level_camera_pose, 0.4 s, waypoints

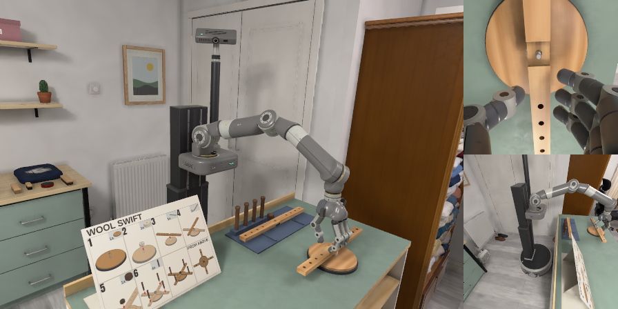R 404 606 1034, 4 100 -3, 63 -5 -77, 42, tips 0 -34 175, 30 31 178, 0 31 178, -30 31 178. Base. Camera 710, 1 25 97, 100 -4 0
R601651509504600497563495423042t500500500i500500500m500500500r500500500 B500500500

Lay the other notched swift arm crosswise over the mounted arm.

R598647518510599490540487409041t500502500r500500501
